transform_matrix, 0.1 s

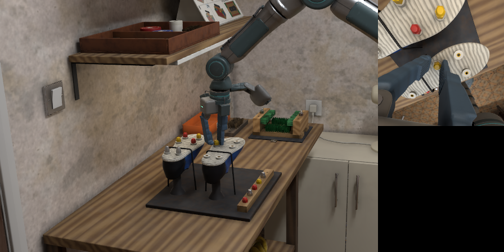R 667 -165 988, 6 -6 -100, -86 -52 -2, 23. Camera 476 1542 1557, 16 -94 -29, -99 -15 -5
matrix: 0.514 -0.856 0.057 0.667 -0.854 -0.516 -0.059 -0.165 0.080 -0.018 -0.997 0.988; gripper: 0.023

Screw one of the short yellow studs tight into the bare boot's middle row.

matrix: 0.445 -0.894 0.054 0.667 -0.893 -0.447 -0.051 -0.164 0.070 -0.026 -0.997 0.985; gripper: 0.009
